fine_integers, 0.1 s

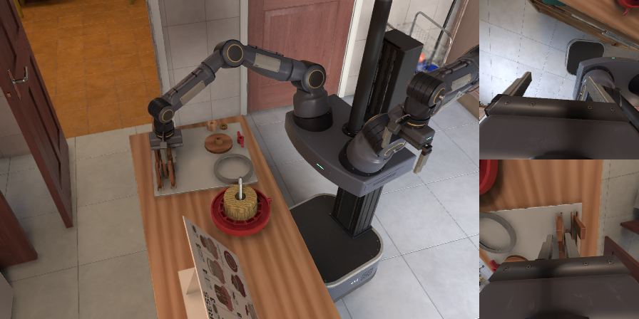R 649 -231 142, 0 0 -100, 94 -35 0, 23. L 180 360 404, 0 0 -100, 0 -100 0, 110. Base. Camera 1014 874 1233, -37 -62 -69, -85 52 0
64924,-23094,14195,-25764,-17946,16,2317,18017,35974,40418,31372,-11,55,11000,0,0,0

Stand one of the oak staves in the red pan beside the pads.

64834,-22955,14202,-25758,-17963,36,2317,18023,35965,40429,31373,-14,51,11000,-15,-15,0
